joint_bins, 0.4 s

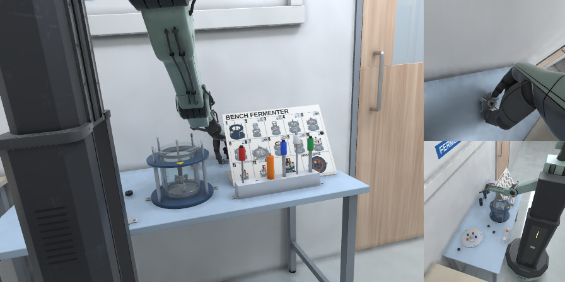R joints -77 45 34 -29 -53 53, 313 715 24, 0 0 -100, 81 59 0, 21, tips 19 28 148, 20 84 150, 8 53 90, -13 48 79. Torso joints 658. Base. Camera 65 -532 439, 15 96 -24, 98 -17 -8

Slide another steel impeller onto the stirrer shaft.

128 129 126 127 130 129 39 128 128 128 129 123 128 128 128 128 128 128 128 128 128 128 128
